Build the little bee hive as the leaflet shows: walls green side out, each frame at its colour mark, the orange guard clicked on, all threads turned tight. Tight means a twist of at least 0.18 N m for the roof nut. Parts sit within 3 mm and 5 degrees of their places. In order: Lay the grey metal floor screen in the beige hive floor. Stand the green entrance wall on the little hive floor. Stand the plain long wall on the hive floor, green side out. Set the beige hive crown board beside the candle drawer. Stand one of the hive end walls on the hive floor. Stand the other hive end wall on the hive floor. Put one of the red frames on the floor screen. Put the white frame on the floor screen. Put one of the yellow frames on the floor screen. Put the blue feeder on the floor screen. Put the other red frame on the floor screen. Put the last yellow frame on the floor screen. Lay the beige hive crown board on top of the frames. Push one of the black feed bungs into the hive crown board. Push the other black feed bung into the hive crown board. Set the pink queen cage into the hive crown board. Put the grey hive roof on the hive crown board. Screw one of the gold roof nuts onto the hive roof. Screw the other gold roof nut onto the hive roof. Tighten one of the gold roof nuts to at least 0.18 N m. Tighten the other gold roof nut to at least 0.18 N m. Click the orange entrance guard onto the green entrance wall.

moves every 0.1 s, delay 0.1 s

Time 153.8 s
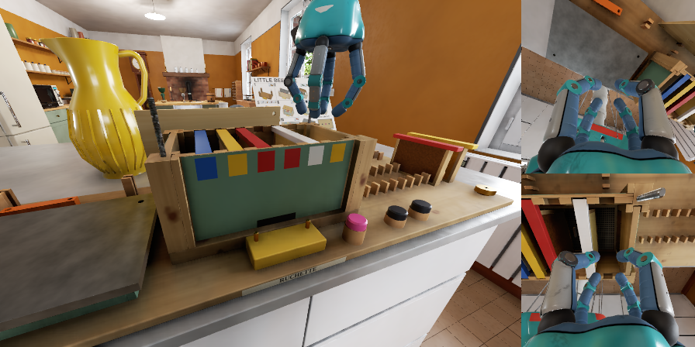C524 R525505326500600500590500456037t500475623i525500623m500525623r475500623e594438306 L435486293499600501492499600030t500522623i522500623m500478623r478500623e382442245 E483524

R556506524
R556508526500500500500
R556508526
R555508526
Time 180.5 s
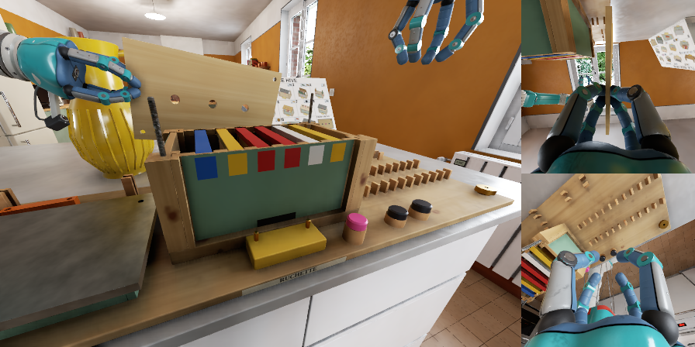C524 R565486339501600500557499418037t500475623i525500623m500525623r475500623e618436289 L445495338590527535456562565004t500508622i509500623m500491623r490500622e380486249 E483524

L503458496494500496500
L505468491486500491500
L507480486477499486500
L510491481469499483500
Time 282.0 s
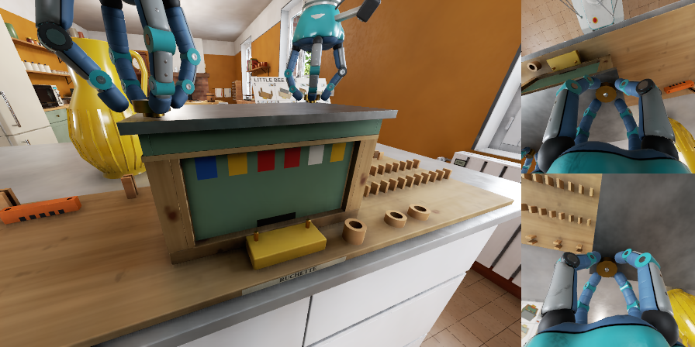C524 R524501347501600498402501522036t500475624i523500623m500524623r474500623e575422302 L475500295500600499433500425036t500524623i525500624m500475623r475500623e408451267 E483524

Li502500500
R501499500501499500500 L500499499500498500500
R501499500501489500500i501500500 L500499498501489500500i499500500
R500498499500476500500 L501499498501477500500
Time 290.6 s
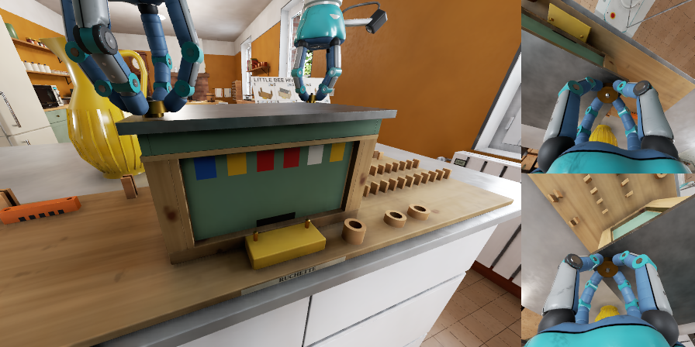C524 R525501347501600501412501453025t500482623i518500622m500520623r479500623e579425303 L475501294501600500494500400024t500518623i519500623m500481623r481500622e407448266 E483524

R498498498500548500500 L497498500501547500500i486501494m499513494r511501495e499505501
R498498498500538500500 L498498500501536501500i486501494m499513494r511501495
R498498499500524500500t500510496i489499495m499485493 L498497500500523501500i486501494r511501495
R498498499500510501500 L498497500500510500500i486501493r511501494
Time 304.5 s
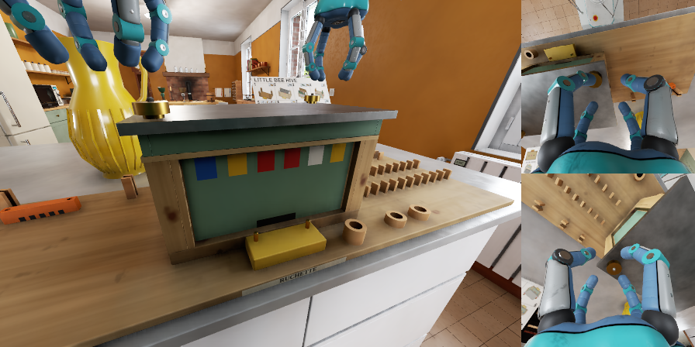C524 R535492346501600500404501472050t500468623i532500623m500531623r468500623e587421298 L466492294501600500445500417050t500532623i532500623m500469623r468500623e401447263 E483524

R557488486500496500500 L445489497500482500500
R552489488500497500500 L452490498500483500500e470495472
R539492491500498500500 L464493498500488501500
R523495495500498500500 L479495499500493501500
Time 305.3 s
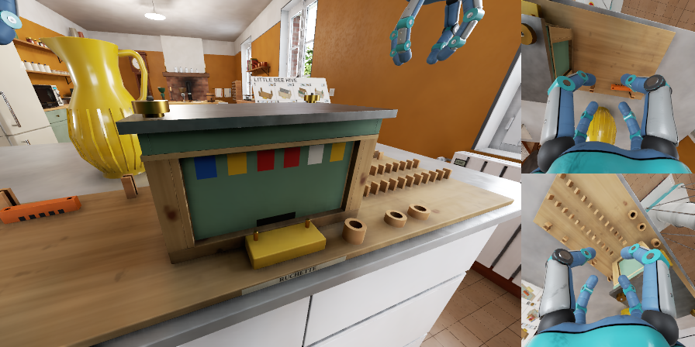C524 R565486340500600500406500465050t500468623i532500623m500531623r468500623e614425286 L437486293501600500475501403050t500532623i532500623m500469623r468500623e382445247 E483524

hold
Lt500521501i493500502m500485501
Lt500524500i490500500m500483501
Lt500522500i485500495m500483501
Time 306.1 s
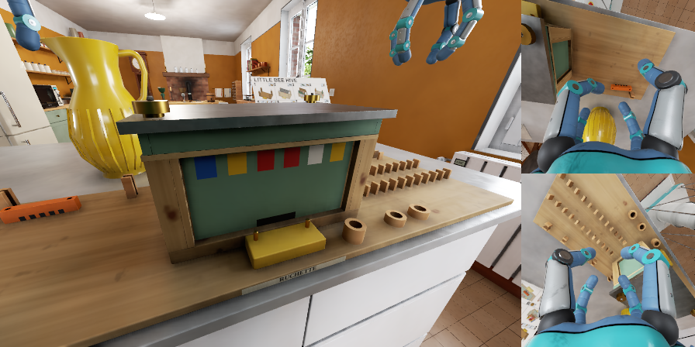C523 R565486340500600500406500465050t500468623i532500623m500531623r468500623e614425286 L437486293500600500475500403101t500560623i514500619m500445624r468500623e382445247 E483524

Li487500491
Li488500490
Li489500490m500499500
Li490500489
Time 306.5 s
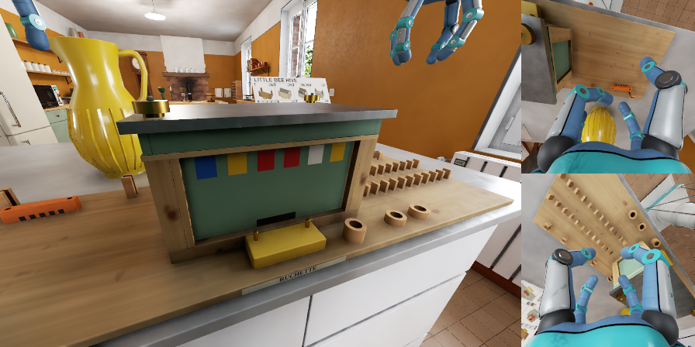C523 R565486340500600500406500465050t500468623i532500623m500531623r468500623e614425286 L437486293500600500475500403108t500562623i499500609m500440623r468500623e382445247 E483524

Li490500489
Li491500488 B499500500
Li492500488 B491500500
Li495500489 B477500500
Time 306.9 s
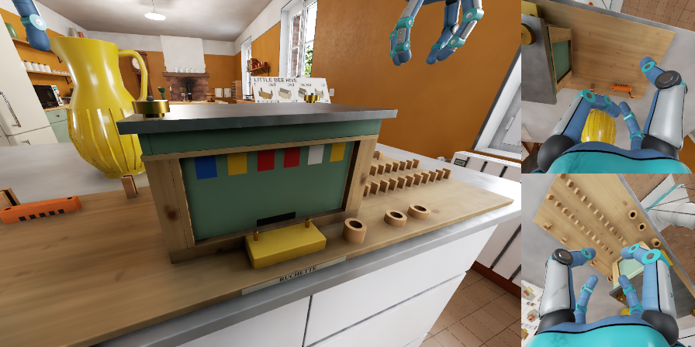C524 R565486340500600500406500465050t500468623i532500623m500531623r468500623e614425286 L437486293500600500475500403109t500562623i487500597m500439623r468500623e382445247 E483524

R502497495 Li497500491 B462500500
Li499500493 B453500500
Li500500494 B449500500
Li500500495 B453500500
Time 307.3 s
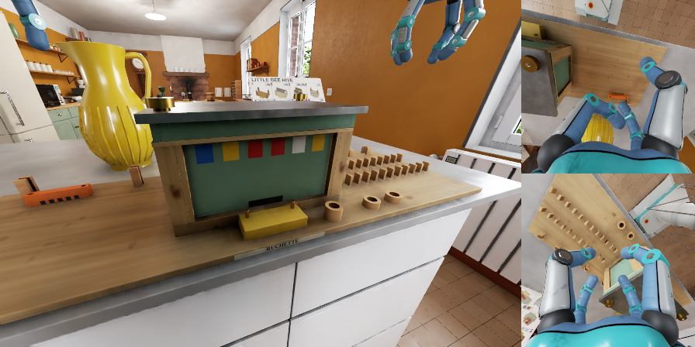C523 R565486339500600500406500465050t500468623i532500623m500531623r468500623e614425286 L437486293500600500475500403109t500562623i482500585m500439623r468500623e382445247 E483524

Li500500496 B461500499
B476500499
hold
L499500503
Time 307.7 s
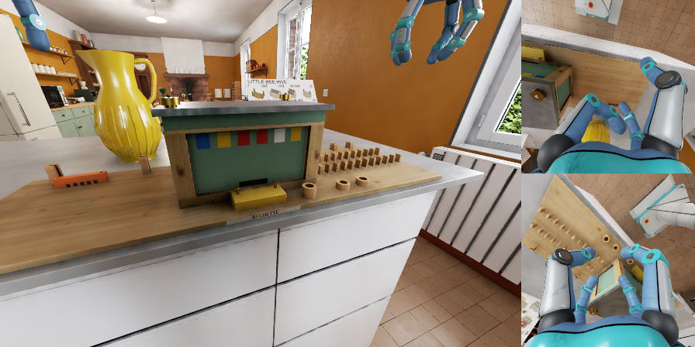C523 R565486340500600500406500465050t500468623i532500623m500531623r468500623e613425287 L437486293500600501475501403109t500562623i482500580m500439623r468500623e382446248 E483524

hold
hold
hold
hold
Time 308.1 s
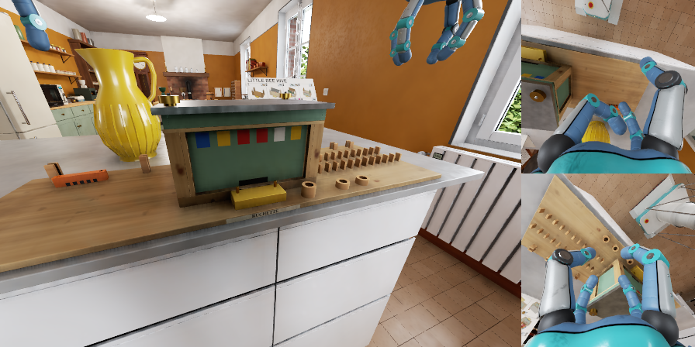C524 R565486340500600500406500465050t500468623i532500623m500531623r468500623e614425286 L437486293500600500475500403109t500562623i482500579m500439623r468500623e382445247 E483524

hold
hold
hold
hold
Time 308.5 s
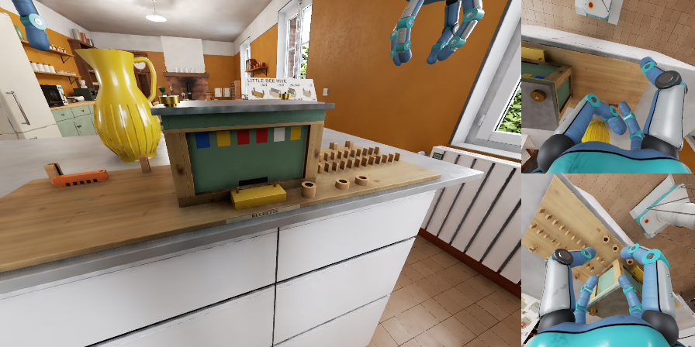C524 R565486340500600500406500465050t500468623i532500623m500531623r468500623e614425286 L437486293500600500475500403109t500562623i482500579m500439623r468500623e382445247 E483524

Lr507500502
hold
Lr515500495
Lr516500495
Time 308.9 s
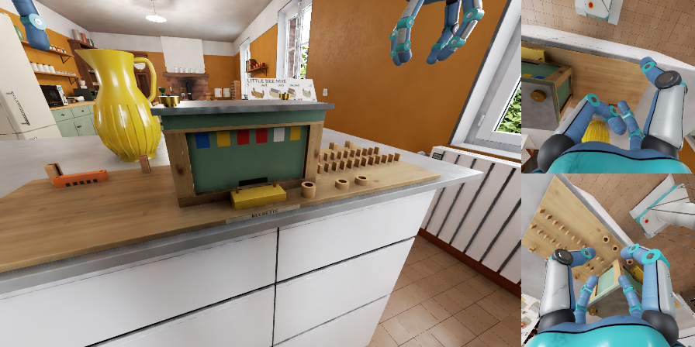C524 R565486340500600500406500465050t500468623i532500623m500531623r468500623e614425286 L437486293500600500475500403109t500562623i482500579m500439623r471500624e382445247 E483524

Lr515500494
Lr514500493
Lr514500492
Lr513500491
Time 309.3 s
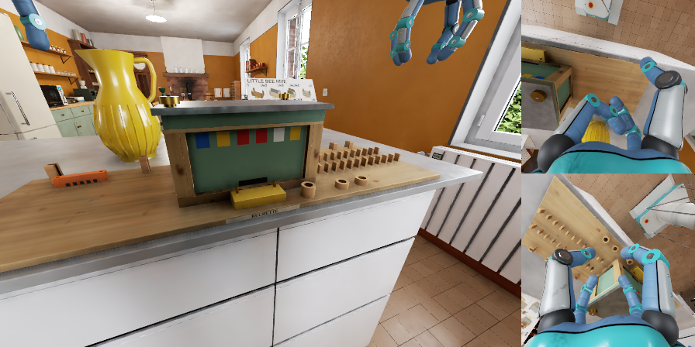C523 R565486340500600500406500465050t500468623i532500623m500531623r468500623e614425286 L437486293500600500475500403109t500562623i482500579m500439623r488500618e382445247 E483524

Lr512500491
Lr512500490
Lr511500489
Lr510500489
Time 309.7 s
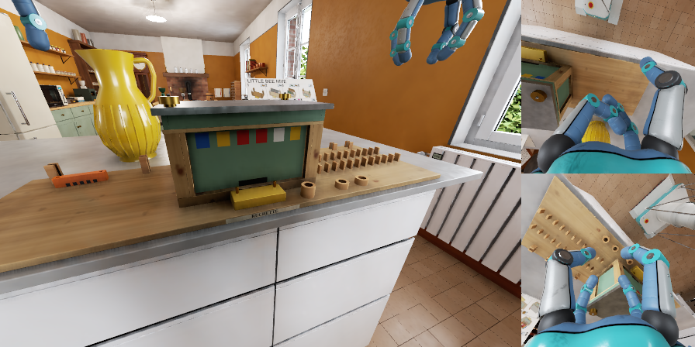C523 R565486340500600500406500465050t500468623i532500623m500531623r468500623e614425286 L437486293500600500475500403109t500562623i482500579m500439623r503500607e382445247 E483524

Lr509500488
L500499500500498500500r508500488
L499500501501494500500r508500488
L496503504502485501500r508500488
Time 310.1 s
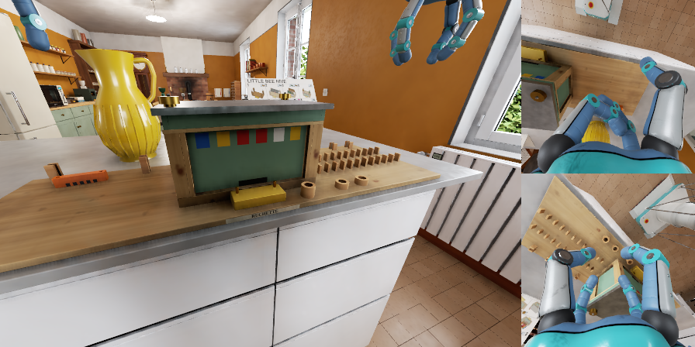C523 R565486340500600500406500465050t500468623i532500623m500531623r468500623e614425286 L437486293500600500476500403109t500562623i482500578m500439623r511500599e382445247 E483524

L494506507502475501500r507500488
L492508510503467500500r507500488
L491510511504462500500i500500502
L490510512504460500500r507500488
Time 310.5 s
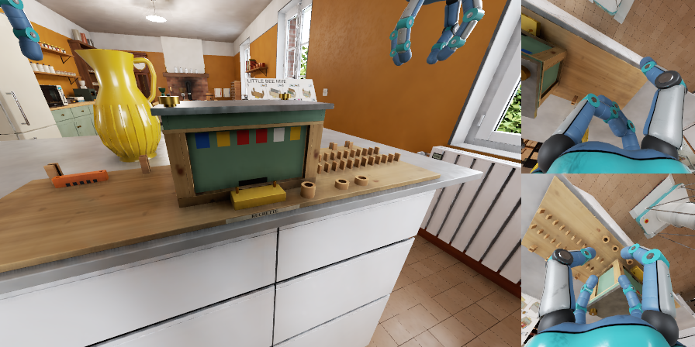C523 R565486340500600500406500465050t500468623i532500623m500531623r468500623e614425286 L435489297499600503510503401109t500562623i482500577m500439623r511500597e382446247 E483524

L490510512505459499500
L490510512505460498500e499498498
L490510512505460498500e499498498
L490509512506460498500
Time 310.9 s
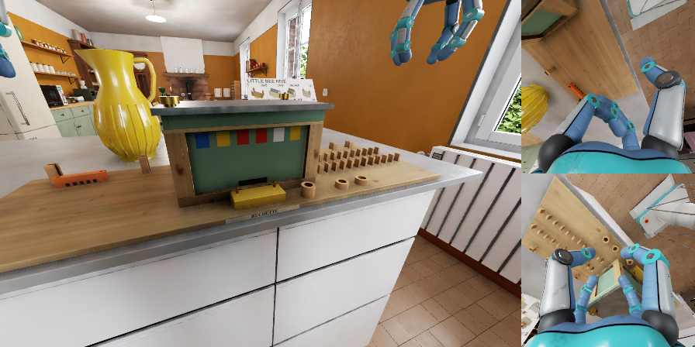C524 R565486340500600500406500465050t500468623i532500623m500531623r468500623e614425286 L430494302497600508565508424109t500562623i483500577m500439623r511500597e381446246 E483524

L490510512506459497500
L490510512506459496500
L490510512506460496500
L491510512506460496500
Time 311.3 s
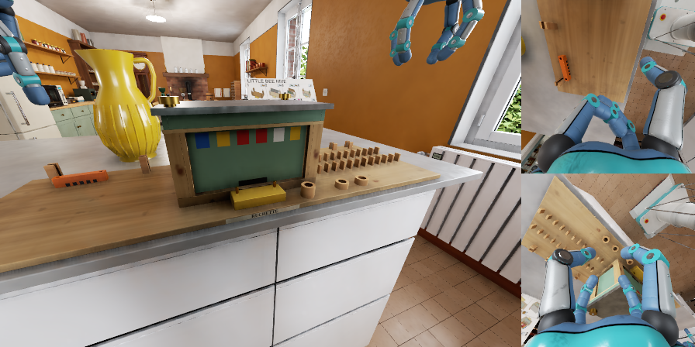C524 R565486340500600500406500465050t500468623i532500623m500531623r468500623e614425286 L426499308494599514597509475109t500562623i483500577m500439623r511500597e380447246 E483524

L491510512506460495500
L490510512507460494500
L490510511507460494500
L490509512507461493500
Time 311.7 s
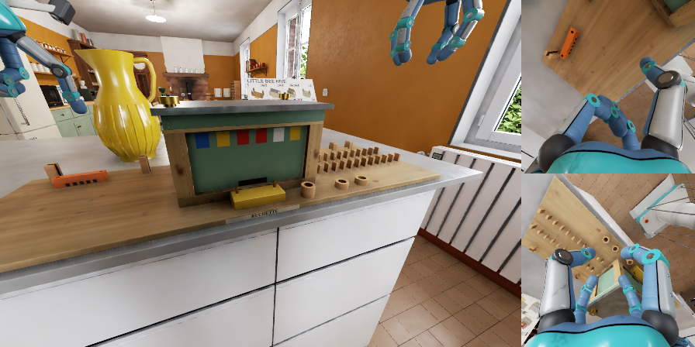C524 R565486340500600500406500465050t500468623i532500623m500531623r468500623e614425286 L421504314492598519594501535109t500562623i483500577m500439623r511500597e380450247 E483524

L490510512508461493500
L491511512508461492500
L491510512508461492500e501503502
L490510512508461491500
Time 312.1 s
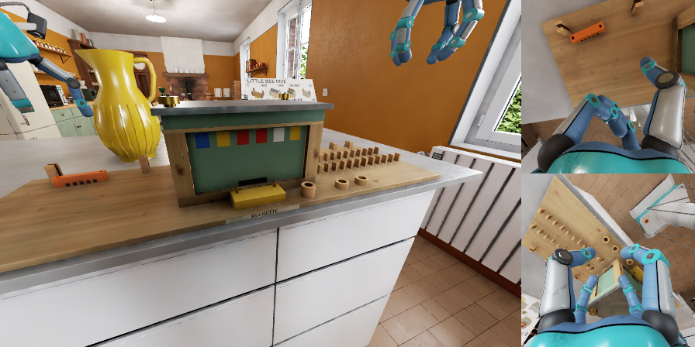C524 R565486340500600500406500465050t500468623i532500623m500531623r468500623e614425286 L417509319490596525558486580109t500562623i483500577m500439623r511500597e380453247 E483524

L490509512508461491500
L490510512508461490500
L490510512509462490500
L490510512509462490500
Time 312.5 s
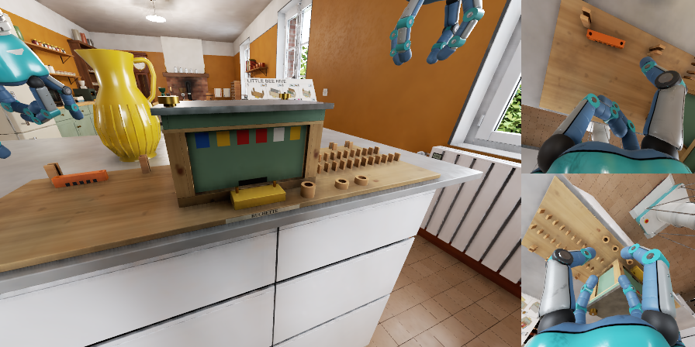C523 R565486340500600500406500465050t500468623i532500623m500531623r468500623e614425286 L412514325487595529502471596109t500562623i483500577m500439623r511500597e380455249 E483524

L491510511509462489500
L490509512510462488500
L490510512510462488500
L490510512510463487500
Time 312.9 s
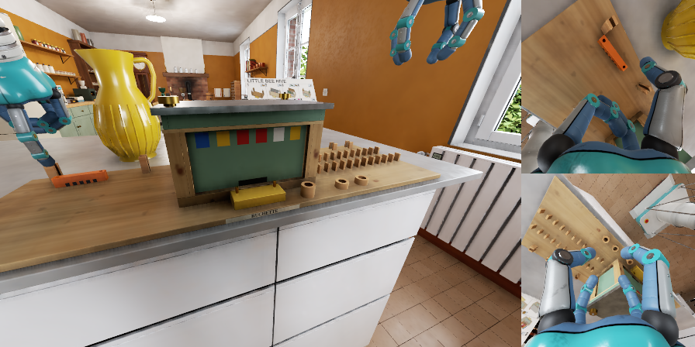C524 R565486340500600500406500465050t500468623i532500623m500531623r468500623e614425286 L407519331485593535446463575109t500562623i483500577m500439623r511500597e380460250 E483524

L490510512510463487500
L490509512511463486500
L490510512511463486500
L490510511511464485500
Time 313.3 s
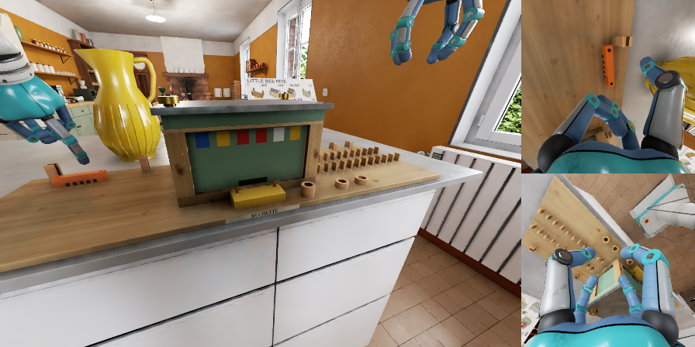C524 R565486340500600500406500465050t500468623i532500623m500531623r468500623e614425286 L403524337483590540409470528109t500562623i483500577m500439623r511500597e380466251 E483524

L491511511511465485500
L491516510510468486500e503512503
L493519509508474488500e504514504
L496513506506483492500
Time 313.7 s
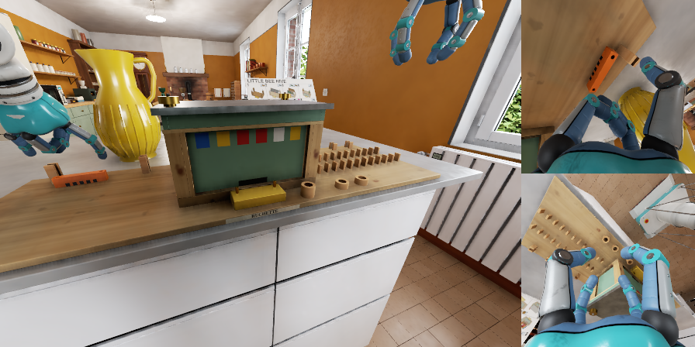C524 R565486340500600500406500465050t500468623i532500623m500531623r468500623e614425286 L399530342481588544403491476109t500562623i483500577m500439623r511500597e381472252 E483524

L498506502503491496500
hold
hold
hold
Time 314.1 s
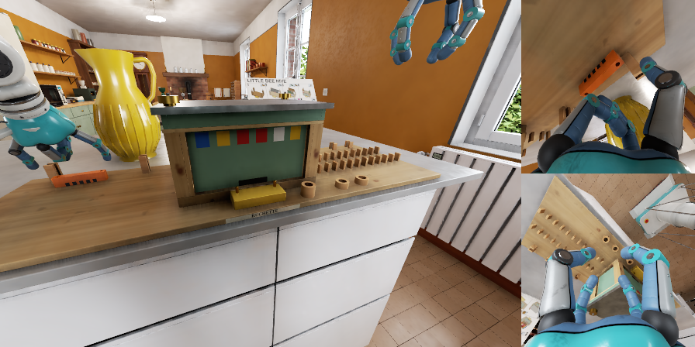C524 R565486340500600500406500465050t500468623i532500623m500531623r468500623e614425286 L397534344480587546409500459109t500562623i483500577m500439623r511500597e382475253 E483524

hold
hold
hold
L500498499
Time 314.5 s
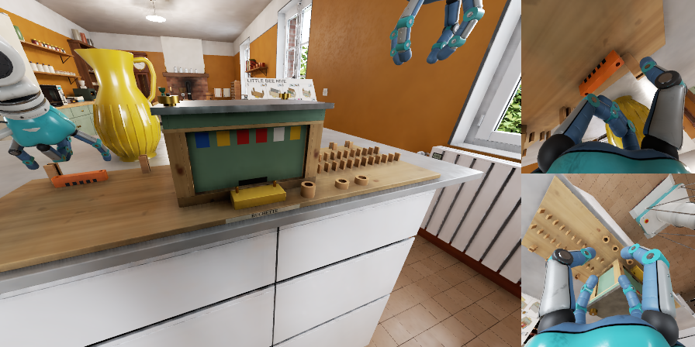C524 R565486340500600500406500465050t500468623i532500623m500531623r468500623e614425286 L397534344480587545409500460109t500562623i483500577m500439623r511500597e382475253 E483524

L499498498
hold
L500498499
hold
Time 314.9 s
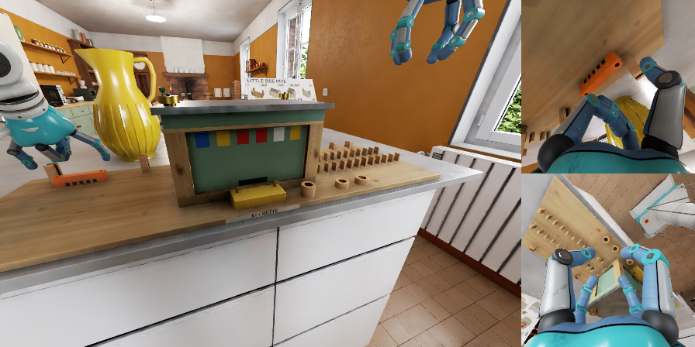C524 R565486340500600500406500465050t500468623i532500623m500531623r468500623e614425286 L397533343480587546408500460109t500562623i483500577m500439623r511500597e382475252 E483524

hold
L501503500500499500500
L502509500500498500500
L503515500
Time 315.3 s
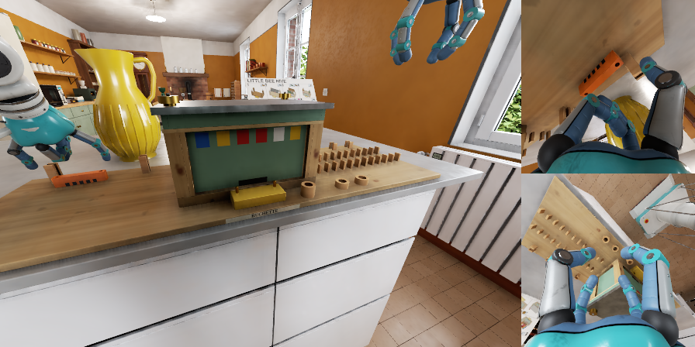C523 R565486340500600500406500465050t500468623i532500623m500531623r468500623e614425286 L397534344480587545409500459109t500562623i483500577m500439623r511500597e382475253 E483524

L502518500500499500500
L501516500
L500511499
L500505499
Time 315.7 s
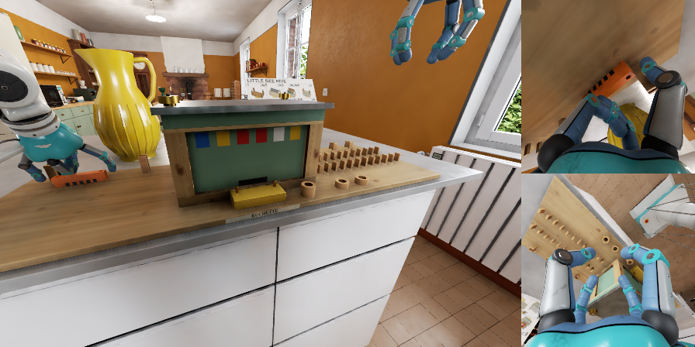C524 R565486340500600500406500465050t500468623i532500623m500531623r468500623e614425286 L398541344479587545409500458109t500562623i483500577m500439623r511500597e384479254 E483524

L500501499
hold
hold
Lt500490500m500508500
Lt500485500m500517502
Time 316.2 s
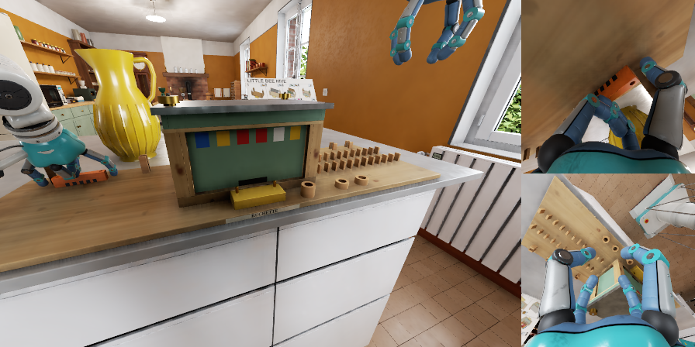C524 R565486340500600500406500465050t500468623i532500623m500531623r468500623e614425286 L398543344479587545409500458109t500562623i483500577m500439623r511500597e384480254 E483524

Lm500517501
Lm500517500
Lt500492499m500517499
Lt500488499m500517499
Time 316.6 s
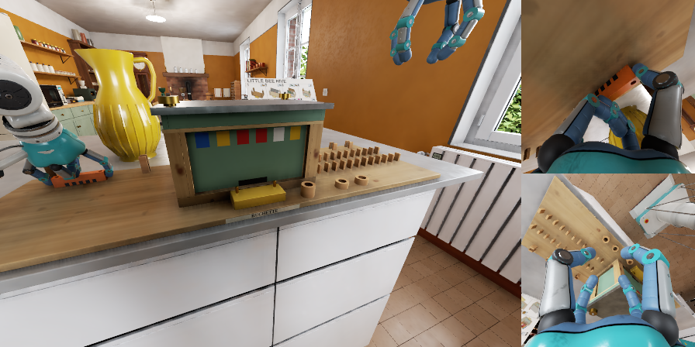C524 R565486340500600500406500465050t500468623i532500623m500531623r468500623e614425286 L398543344479587545409500458088t500551623i483500577m500450625r511500597e384480254 E483524

Lt500483498m500517499
Lt500478497
Lt500475497
Lt500473496
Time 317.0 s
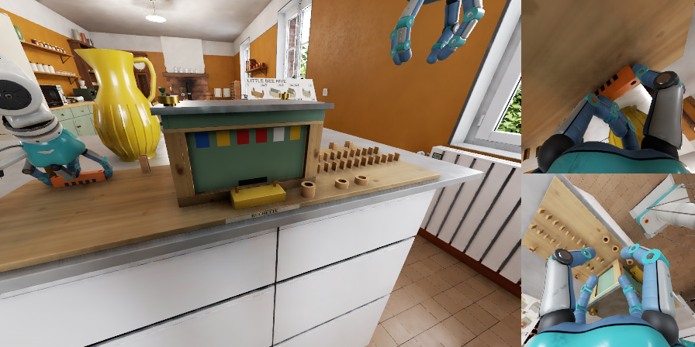C524 R565486340500600500406500465050t500468623i532500623m500531623r468500623e614425286 L398543344479587545409500458087t500549623i483500577m500449625r511500597e384480254 E483524

hold
hold
L501492499
L501483499
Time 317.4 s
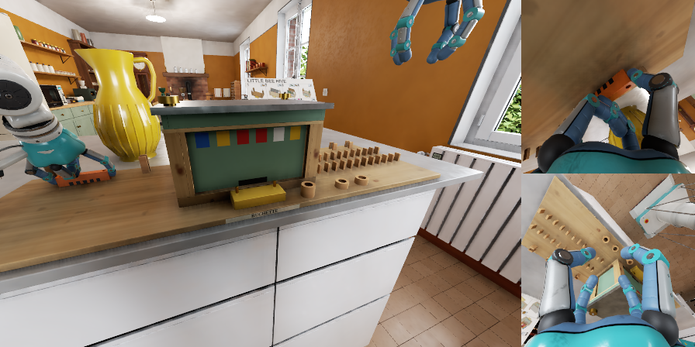C524 R565486340500600500406500465050t500468623i532500623m500531623r468500623e614425286 L398543344479587545409500458086t500542623i483500577m500442624r511500597e384480254 E483524

L501471499
L502465498
L506472494
L512484487500501501500
